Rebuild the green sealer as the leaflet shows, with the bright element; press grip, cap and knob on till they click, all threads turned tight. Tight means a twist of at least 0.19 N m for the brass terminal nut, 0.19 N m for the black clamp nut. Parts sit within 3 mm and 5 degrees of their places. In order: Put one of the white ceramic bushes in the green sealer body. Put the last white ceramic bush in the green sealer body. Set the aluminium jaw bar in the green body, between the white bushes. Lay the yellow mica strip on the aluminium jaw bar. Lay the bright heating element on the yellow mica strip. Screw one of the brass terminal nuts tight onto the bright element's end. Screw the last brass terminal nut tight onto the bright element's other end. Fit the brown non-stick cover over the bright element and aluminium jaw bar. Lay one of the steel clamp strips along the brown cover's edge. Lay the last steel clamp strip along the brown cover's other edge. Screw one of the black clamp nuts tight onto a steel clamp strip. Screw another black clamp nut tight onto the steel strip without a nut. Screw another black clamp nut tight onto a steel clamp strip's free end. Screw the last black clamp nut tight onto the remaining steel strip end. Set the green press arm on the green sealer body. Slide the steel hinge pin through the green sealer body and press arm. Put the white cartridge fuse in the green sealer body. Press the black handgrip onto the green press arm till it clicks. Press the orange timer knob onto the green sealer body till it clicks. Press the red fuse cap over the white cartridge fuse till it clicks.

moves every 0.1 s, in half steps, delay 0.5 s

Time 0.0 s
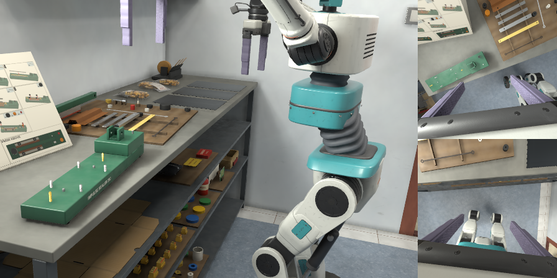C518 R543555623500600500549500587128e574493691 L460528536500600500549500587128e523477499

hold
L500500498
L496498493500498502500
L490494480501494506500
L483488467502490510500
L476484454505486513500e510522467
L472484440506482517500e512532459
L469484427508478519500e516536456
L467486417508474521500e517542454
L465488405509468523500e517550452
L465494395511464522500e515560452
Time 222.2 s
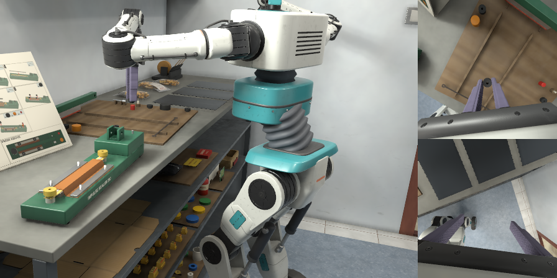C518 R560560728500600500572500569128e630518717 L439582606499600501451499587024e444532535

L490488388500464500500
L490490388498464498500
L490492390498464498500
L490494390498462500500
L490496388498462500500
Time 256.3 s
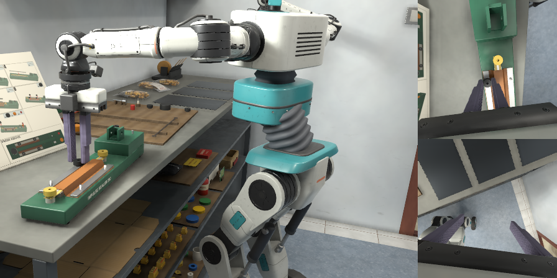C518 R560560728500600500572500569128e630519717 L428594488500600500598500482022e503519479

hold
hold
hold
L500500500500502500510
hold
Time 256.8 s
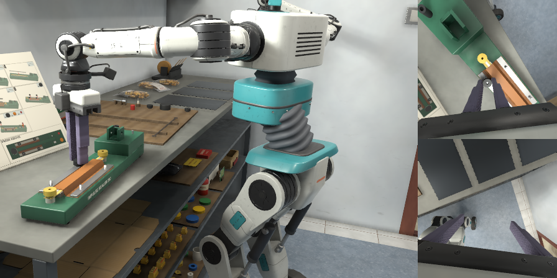C518 R560560728500600500572500569128e630519717 L428594488500600500570500428024e503519479

hold
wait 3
L496492503
L491476506
L478464521500504498500e476508505
L462462542500510498500
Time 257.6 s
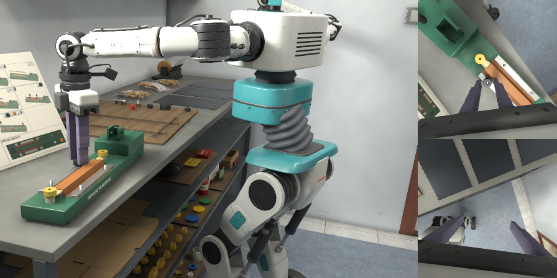C518 R560560728500600500572500569128e630519717 L428594488500600500567500425034e503518479

L456464564500512500503
L463464581500512500500
L478464594500512500500
L495468599500512500500
L508472602500512500500
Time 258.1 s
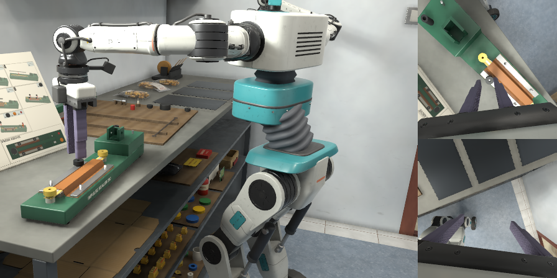C518 R560560728500600500572500569128e630518717 L426589490500600500566500425034e500519479

L517474603502510500500
L521476602502510500500
L524480601502510500500
L525482603500510500500
L525484603500510500500
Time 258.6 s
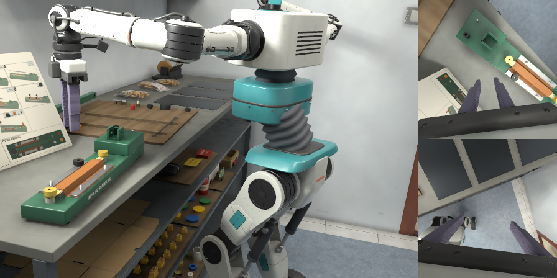C518 R560560728500600500572500569128e630518717 L418579512500600500556499417037e487520484

L519486604502510498500
L511490606502510498500
L497494605502510500500
L480498602502512500500
Re500502500 L460506594500512500500e437508580
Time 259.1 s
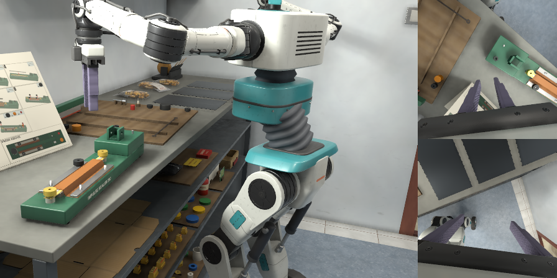C518 R560560728500600500572500569128e630518717 L424573541500600500548500412037e477521489

L437514580500512500500
L421522563500512502500
L411532546502510502500
L406542531502510502500
L406552519500508502500
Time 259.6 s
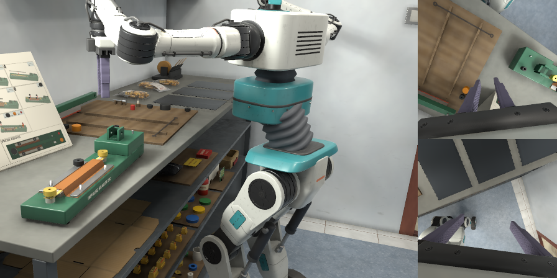C518 R560560728500600500572500569128e630518717 L425571569501600500539500408037e458525506

L415560511500508502500
L430564506501506504500
L451564500501504504500
L473556497499504504500e498510511
L487542496
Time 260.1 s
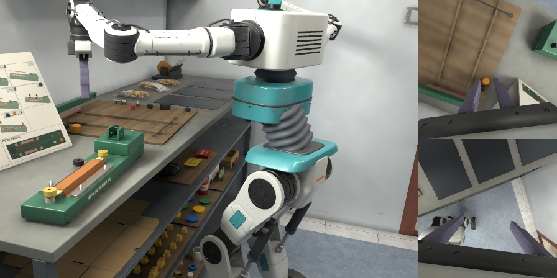C518 R560560728500600500572500569128e630518717 L404577585502600500529500404037e446527527

L493524497500502502500
L497514496
hold
hold
hold
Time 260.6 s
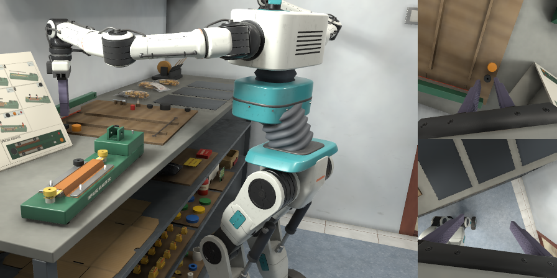C518 R560560728500600500572500569128e630518717 L388594588501600500524499403037e443531538

L502510500
L504520501
L504524499
L502520500
L500512500
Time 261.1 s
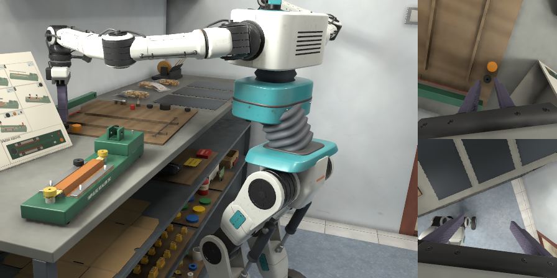C518 R560560728500600500572500569128e630518717 L387597587500600500523500403037e443532538

L500506500
L500504500
hold
L500500500500500500463
hold
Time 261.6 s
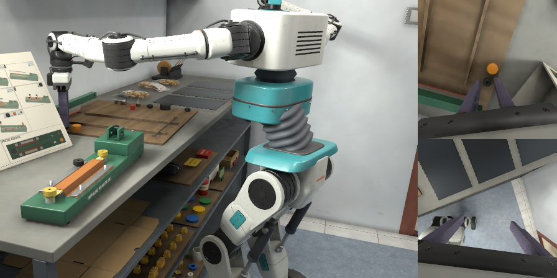C518 R560560728500600500572500569128e630518717 L388602587500600500523500403037e444534537

hold
hold
hold
hold
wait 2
L502480500500496500500
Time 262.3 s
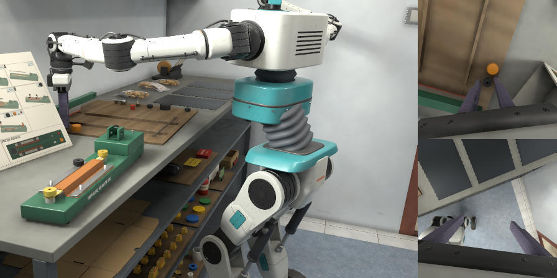C518 R560560728500600500572500569128e630518717 L388602587500600500523500403037e444535537

L504456499500492500500
L516436497500488500500
L531426494500484498500
L553422487500478498500
L569424480500474498500
L578430474500474498500
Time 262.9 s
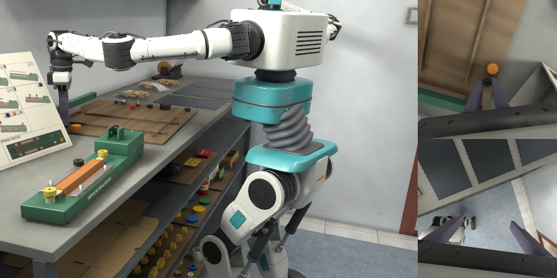C518 R560560728500600500572500569128e630519717 L388599587500600500525500403024e444534537

L582436469500472498500
L584442461500470498500
L584446452499470496500
L580452443499468496500
L572456434499466496500
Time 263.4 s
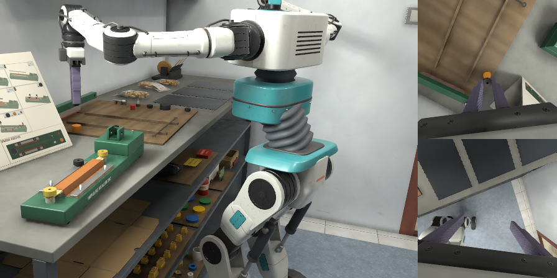C518 R560560728500600500572500569128e630518717 L401579584500600500543500410024e446528528

L564460424501464496500
L554466416502462498500
L543470408500462498500
L531474400499462496500
L518480396499464496500
